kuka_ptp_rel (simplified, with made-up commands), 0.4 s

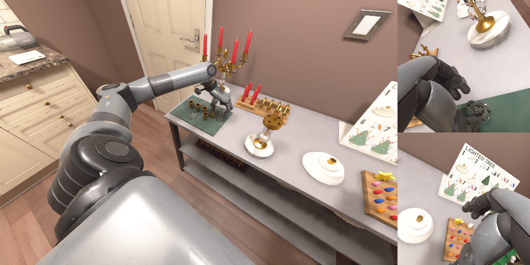R joints 82 100 -52 116 -93 84 -126, 491 -257 329, 1 1 -100, 97 -26 0, 96, tips 17 -13 122, 29 106 123, 6 107 125, -18 107 121. L joints 43 69 -39 91 106 -65 -47, 604 285 73, 0 -2 -100, -39 92 -2, 39, tips 17 -19 124, 26 -75 125, 6 -75 125, -13 -40 67. Torso joints 572. Base. Head 38 50. Camera 111 47 542, 51 39 -77, 61 -79 0

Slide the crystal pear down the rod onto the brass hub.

R: PTP_REL {A1 0.15, A2 -0.06, A3 0.09, A4 -0.12, A5 0.08, A6 0.21, A7 -0.07}
L: PTP_REL {A1 -1.52, A2 -0.68, A3 -2.63, A4 0.22, A5 -0.93, A6 4.01, A7 -0.54}
L: GRIP(40.0)
SET_torso({t1 -1.4})
